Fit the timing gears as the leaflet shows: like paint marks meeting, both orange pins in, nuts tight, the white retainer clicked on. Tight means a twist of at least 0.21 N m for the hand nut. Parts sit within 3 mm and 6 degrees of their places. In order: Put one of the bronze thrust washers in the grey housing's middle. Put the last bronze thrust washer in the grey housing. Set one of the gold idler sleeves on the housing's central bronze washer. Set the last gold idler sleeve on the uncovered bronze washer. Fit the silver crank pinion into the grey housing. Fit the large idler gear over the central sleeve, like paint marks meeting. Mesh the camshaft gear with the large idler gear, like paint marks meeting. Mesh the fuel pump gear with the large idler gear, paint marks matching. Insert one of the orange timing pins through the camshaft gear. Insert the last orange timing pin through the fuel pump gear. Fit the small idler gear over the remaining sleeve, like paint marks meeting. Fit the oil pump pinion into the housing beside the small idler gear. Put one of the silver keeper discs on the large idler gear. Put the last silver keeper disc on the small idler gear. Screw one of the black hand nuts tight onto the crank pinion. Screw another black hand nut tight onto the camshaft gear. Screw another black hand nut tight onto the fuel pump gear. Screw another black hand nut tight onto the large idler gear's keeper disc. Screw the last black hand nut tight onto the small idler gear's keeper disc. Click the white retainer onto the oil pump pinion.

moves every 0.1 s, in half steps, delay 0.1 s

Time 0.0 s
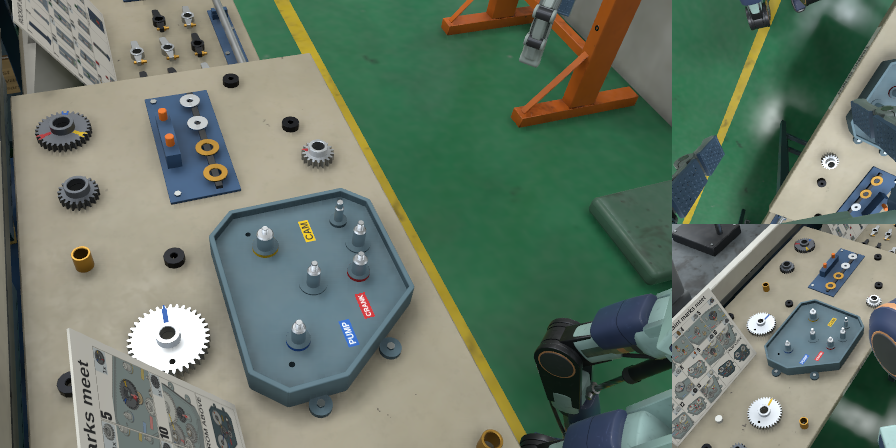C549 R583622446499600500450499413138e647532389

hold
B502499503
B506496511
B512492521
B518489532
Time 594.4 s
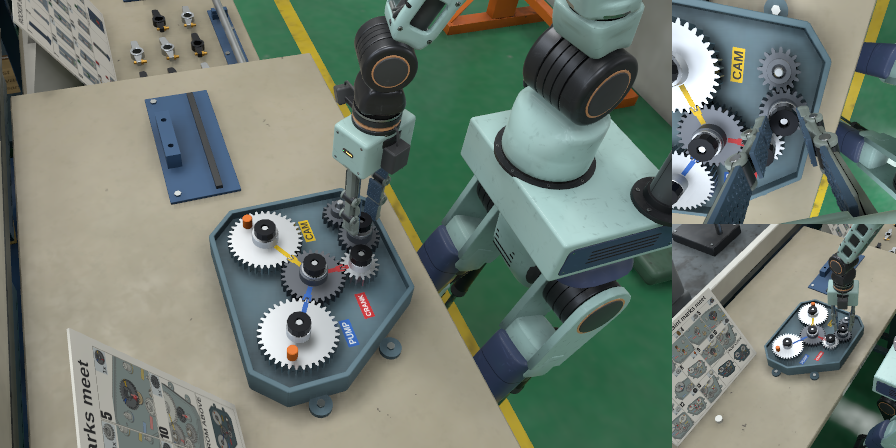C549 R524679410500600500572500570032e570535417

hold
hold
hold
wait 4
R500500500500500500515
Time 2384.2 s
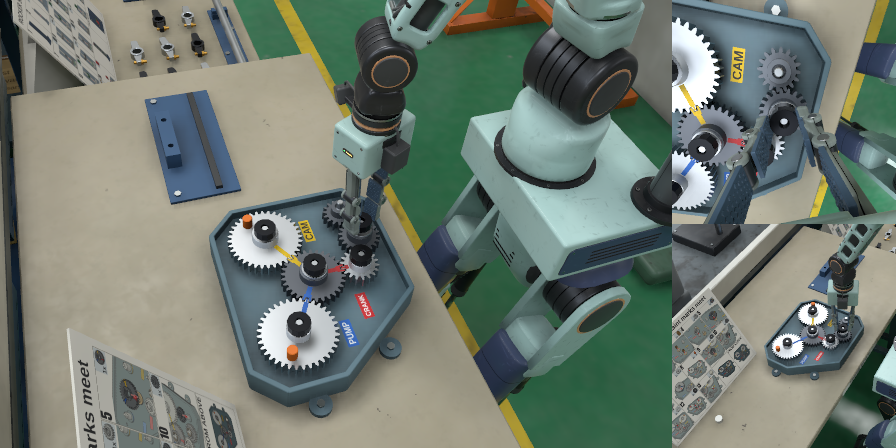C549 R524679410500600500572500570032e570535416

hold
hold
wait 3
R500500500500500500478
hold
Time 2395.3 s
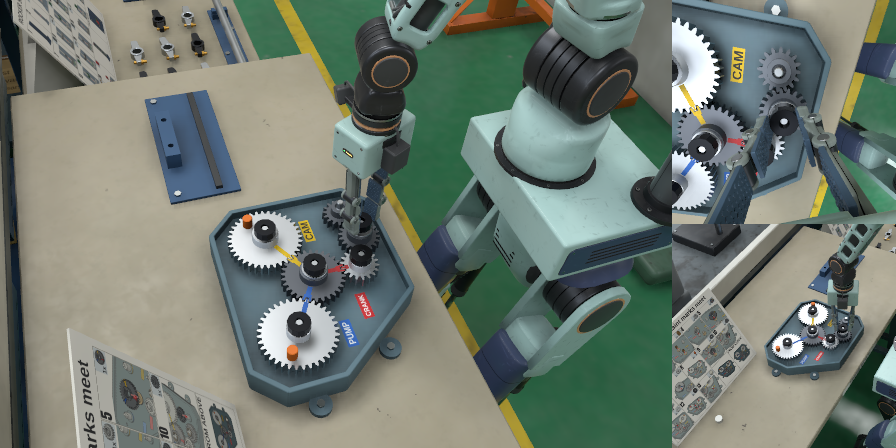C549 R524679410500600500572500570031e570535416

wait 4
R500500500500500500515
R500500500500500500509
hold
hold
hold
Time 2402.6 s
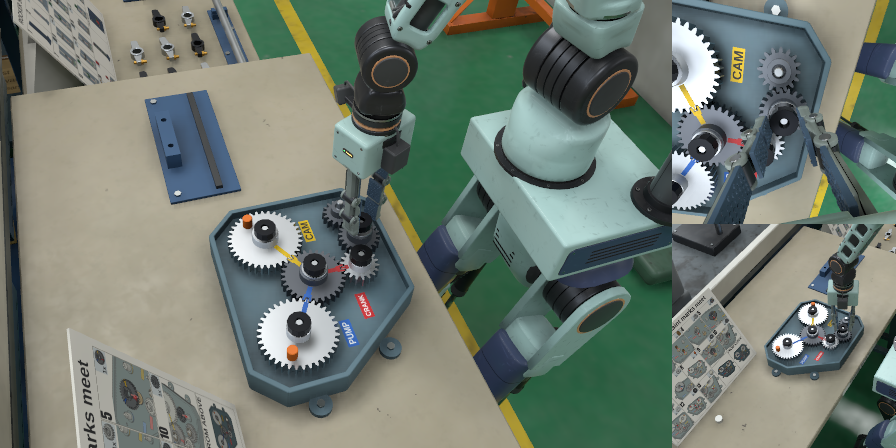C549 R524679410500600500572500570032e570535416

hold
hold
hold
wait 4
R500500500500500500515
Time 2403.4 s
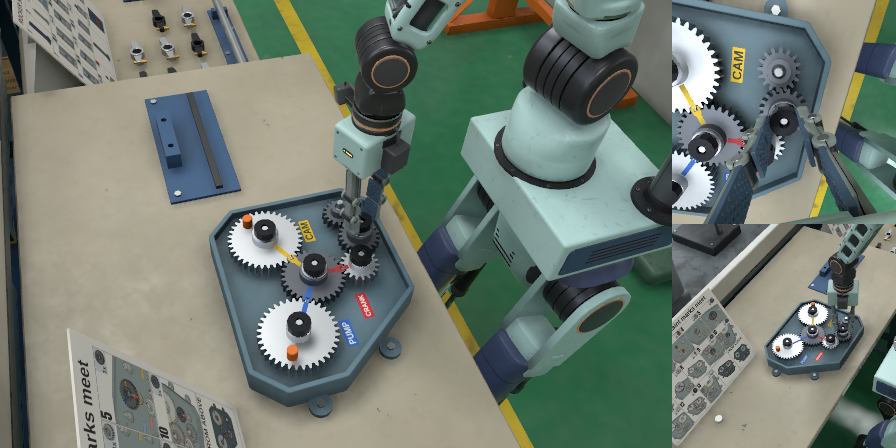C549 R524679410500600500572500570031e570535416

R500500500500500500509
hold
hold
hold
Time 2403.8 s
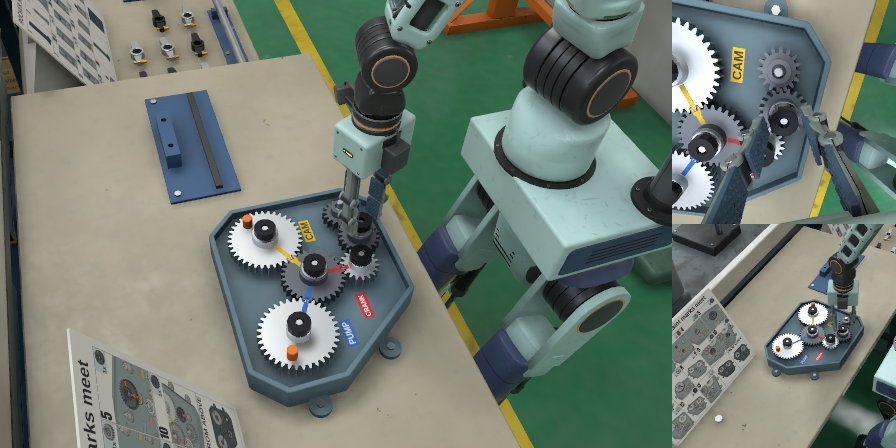C549 R524679410500600500572500570041e570535416

hold
hold
hold
R500500500500500500478
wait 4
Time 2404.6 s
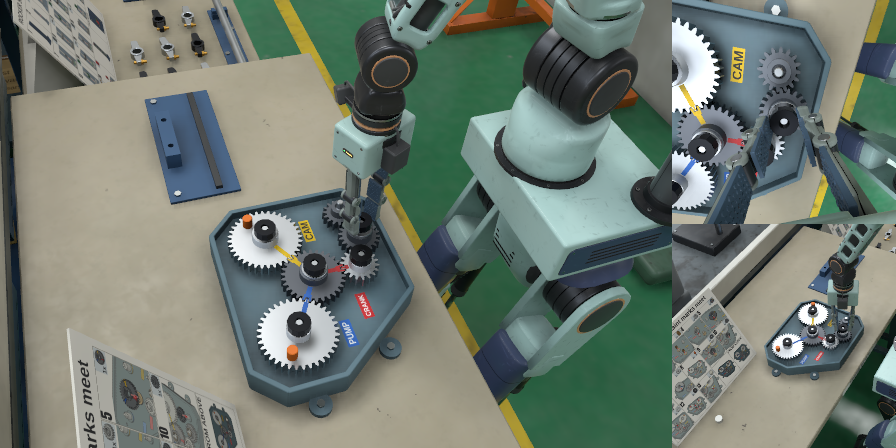C549 R524679410500600500572500570032e570535416

hold
hold
hold
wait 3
R500500500500500500514
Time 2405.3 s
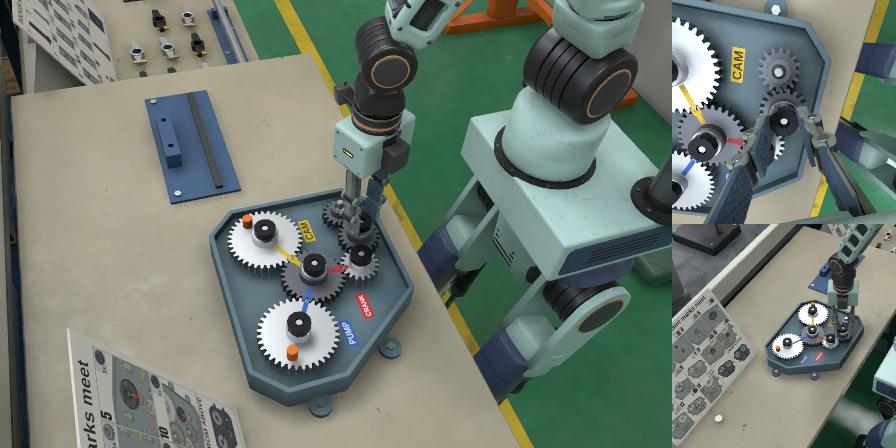C549 R524679410500600500572500570031e570535416

R500500500500500500509
hold
hold
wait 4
R500500500500500500478
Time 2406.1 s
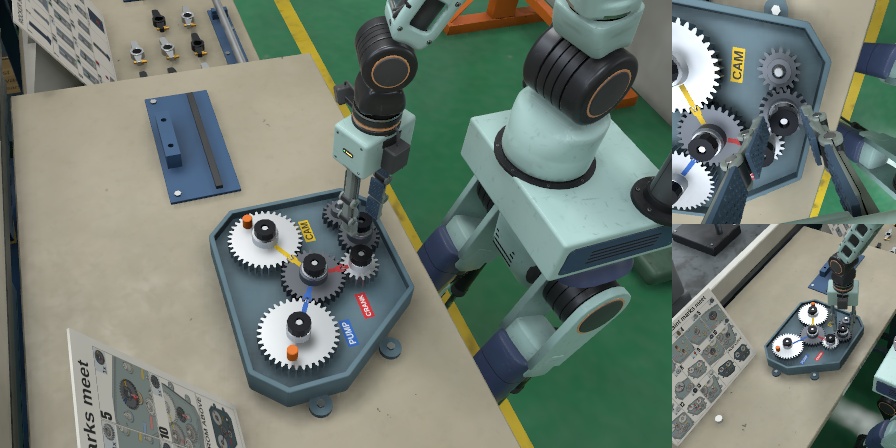C549 R524679410500600500572500570041e570535416

hold
hold
hold
hold
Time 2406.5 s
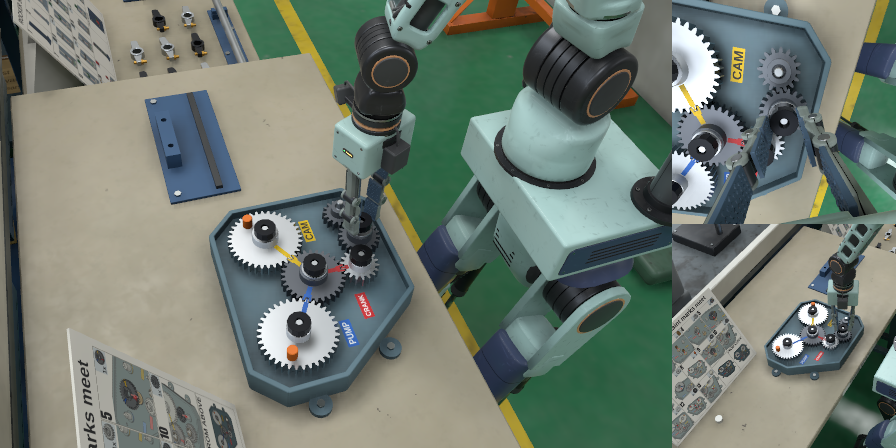C549 R524679410500600500572500570032e570535416

hold
hold
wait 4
R500500500500500500514
R500500500500500500509
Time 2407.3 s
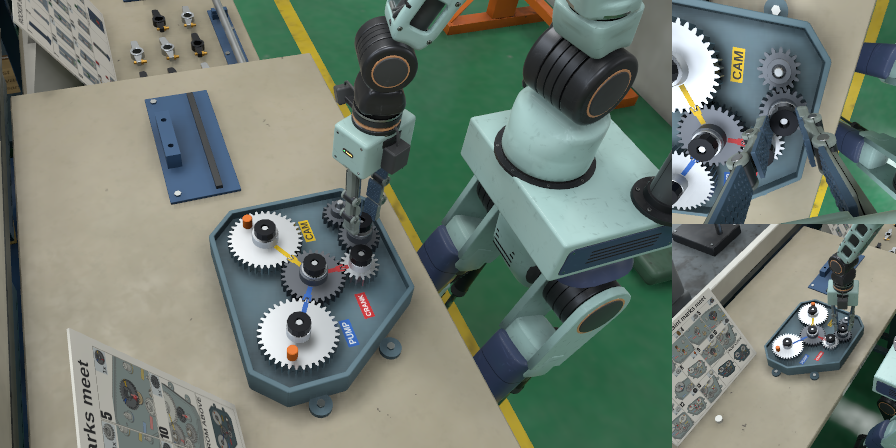C549 R524679410500600500572500570031e570535416

hold
hold
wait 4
R500500500500500500478
hold
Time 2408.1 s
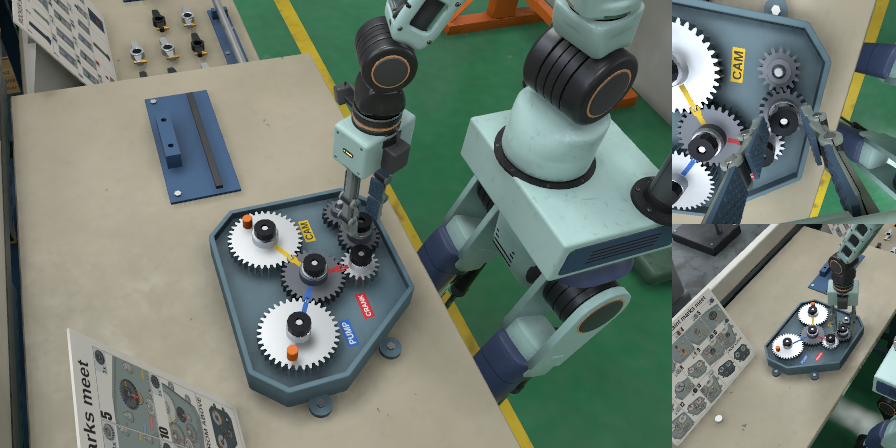C549 R524679410500600500572500570040e570535416

hold
hold
hold
hold
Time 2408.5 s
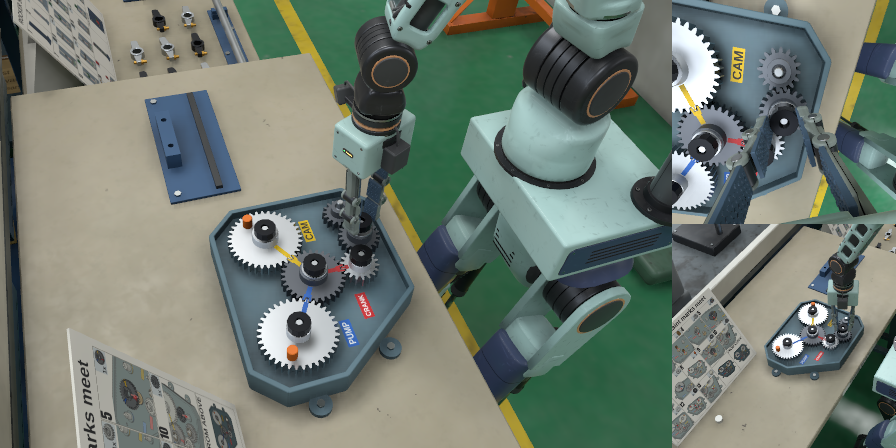C549 R524679410500600500572500570031e570535416

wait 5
R500500500500500500515
R500500500500500500509
hold
hold
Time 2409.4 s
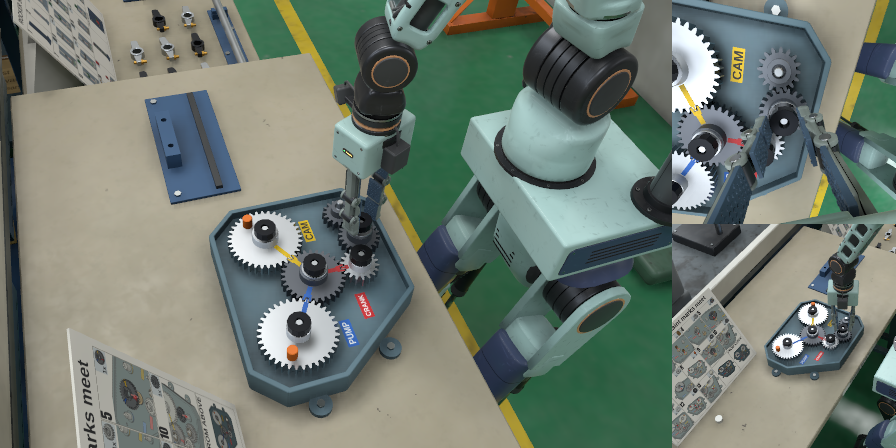C549 R524679410500600500572500570038e570535416

hold
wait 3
R500500500500500500478
hold
hold
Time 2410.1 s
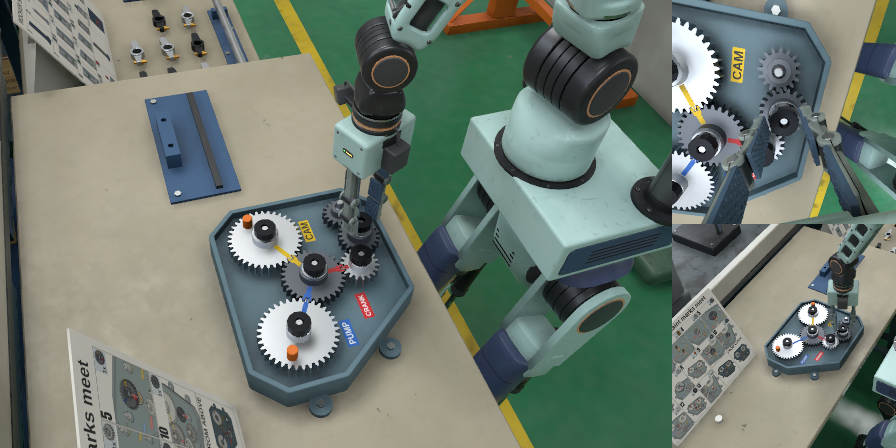C549 R524679410500600500572500570034e570535416

hold
hold
hold
hold
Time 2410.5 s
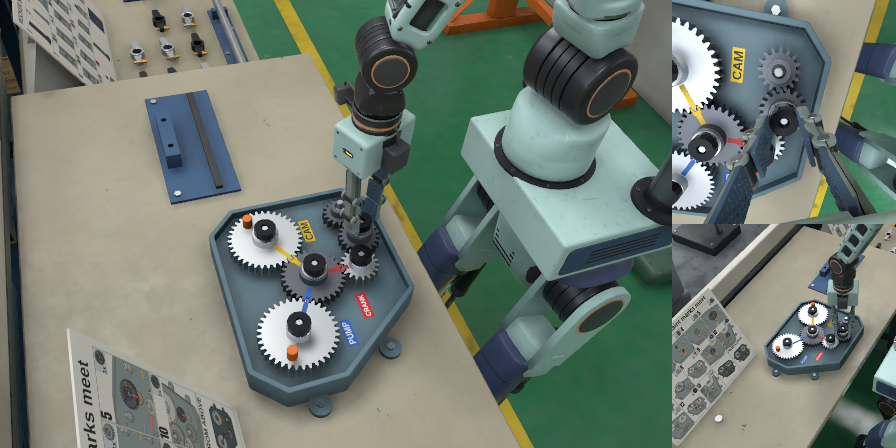C549 R524679410500600500572500570031e570535416

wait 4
R500500500500500500515
R500500500500500500509
hold
hold
hold
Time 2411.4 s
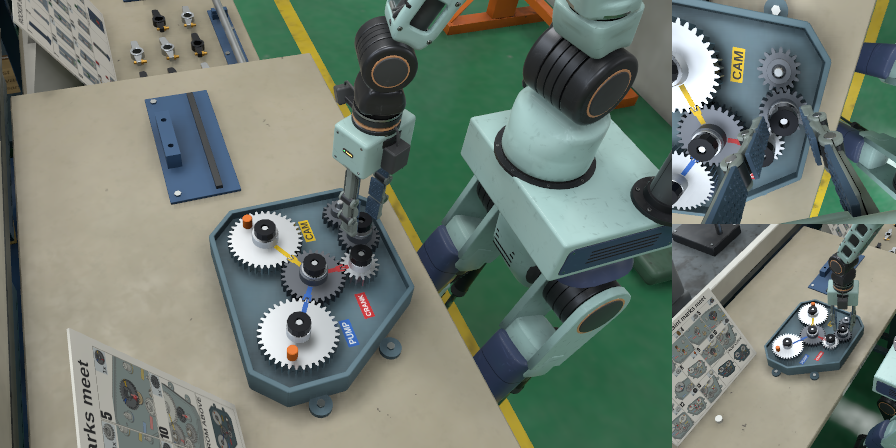C549 R524679410500600500572500570041e570535416

hold
hold
hold
R500500500500500500478
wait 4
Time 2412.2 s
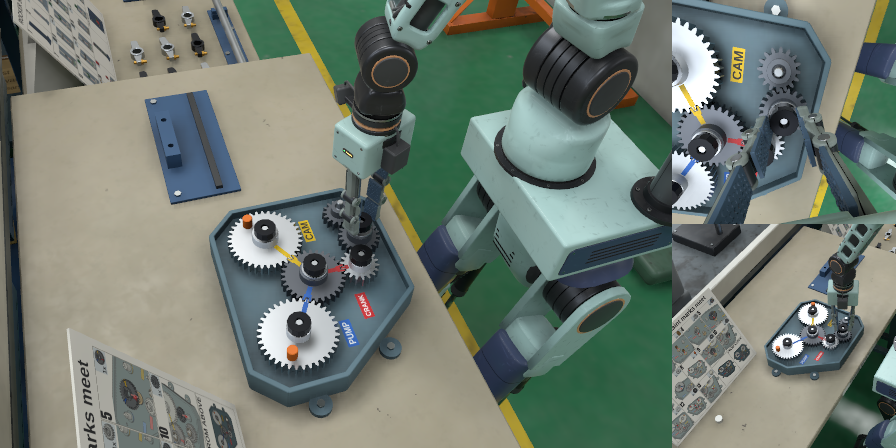C549 R524679410500600500572500570032e570535416

hold
hold
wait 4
R500500500500500500514
R500500500500500500509
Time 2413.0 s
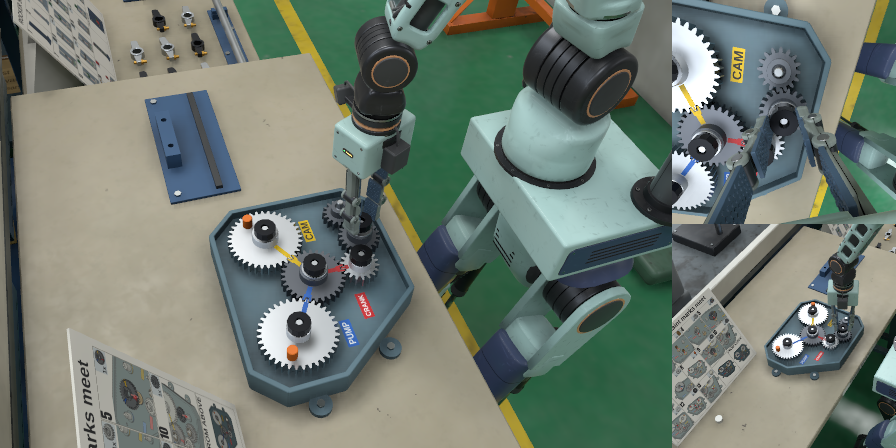C549 R524679410500600500572500570031e570535416

hold
hold
hold
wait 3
R500500500500500500478
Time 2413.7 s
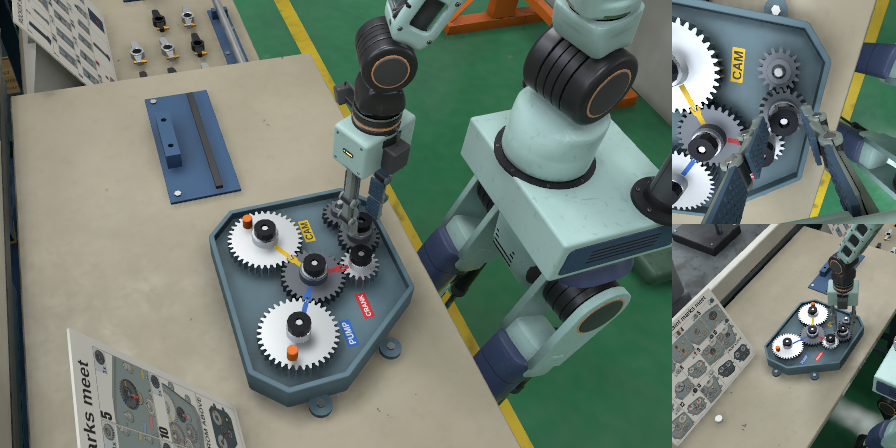C549 R524679410500600500572500570040e570535416

hold
hold
hold
hold
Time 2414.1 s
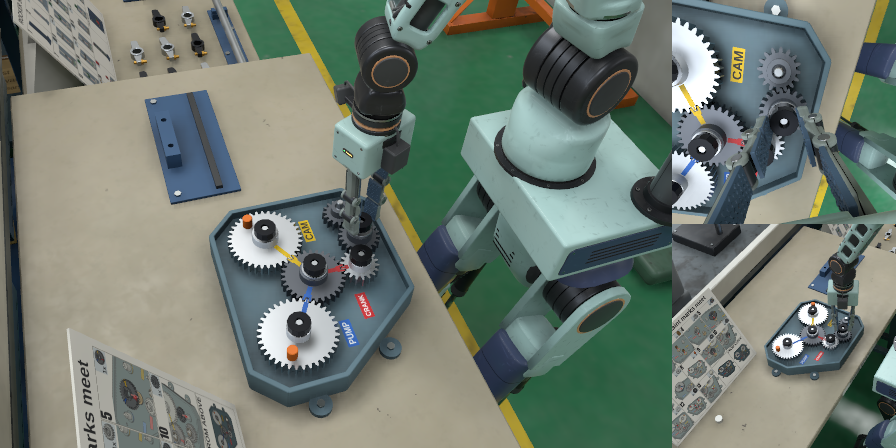C549 R524679410500600500572500570032e570535416

hold
hold
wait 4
R500500500500500500514
R500500500500500500509
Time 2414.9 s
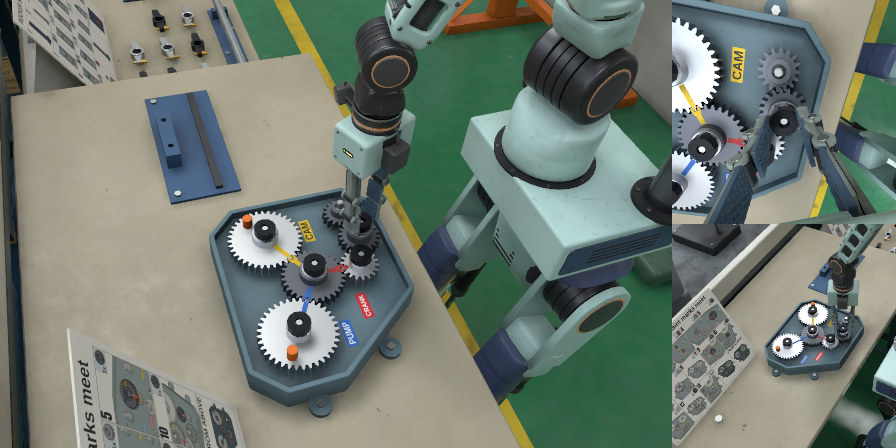C549 R524679410500600500572500570031e570535416

hold
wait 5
R500500500500500500478
hold
hold
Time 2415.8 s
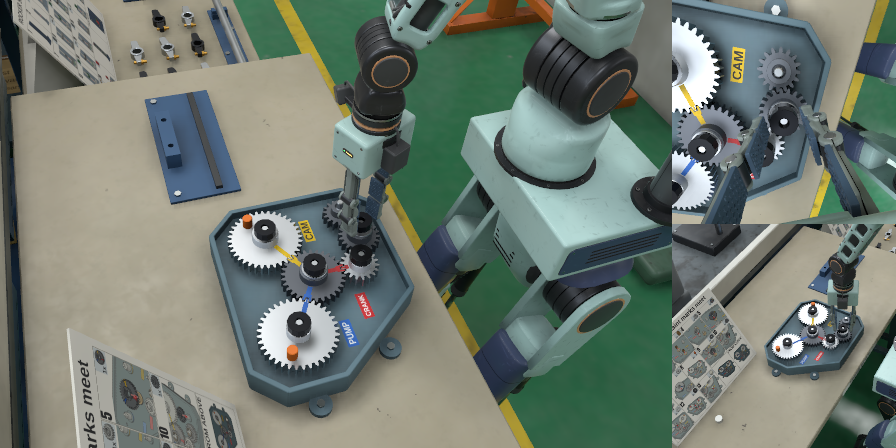C549 R524679410500600500572500570040e570535416

hold
hold
hold
hold
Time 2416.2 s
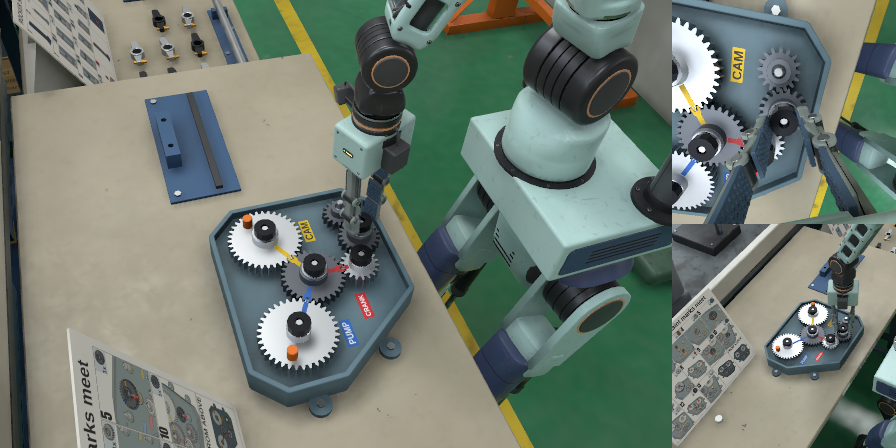C549 R524679410500600500572500570031e570535416

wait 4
R500500500500500500515
R500500500500500500509
hold
hold
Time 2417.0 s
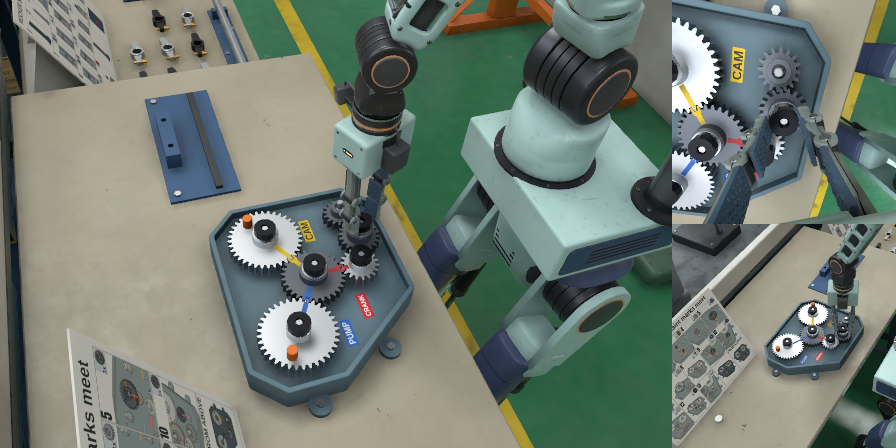C549 R524679410500600500572500570038e570535416

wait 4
R500500500500500500478
hold
hold
hold
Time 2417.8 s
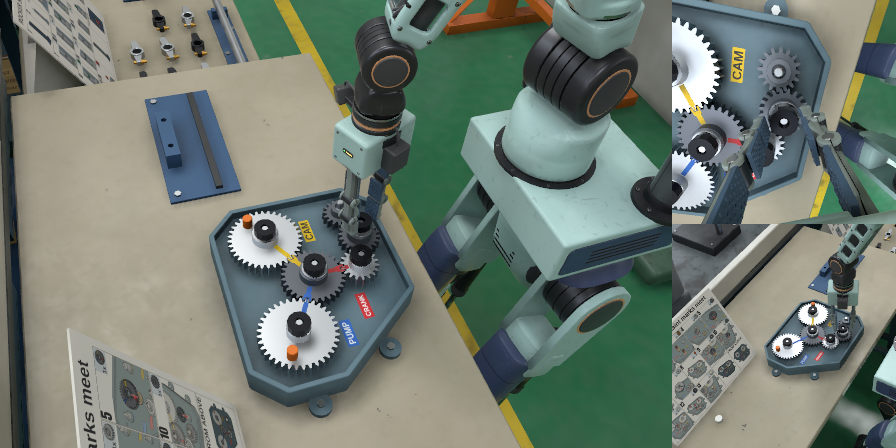C549 R524679410500600500572500570034e570535416

hold
hold
hold
hold
